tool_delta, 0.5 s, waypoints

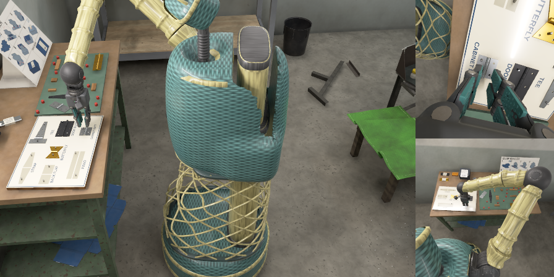R -521 1138 1382, 0 100 0, -100 0 -1, 20. Base. Camera 1208, 0 67 74, 100 0 0

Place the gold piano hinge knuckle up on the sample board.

R307515493501500496500 B500500500
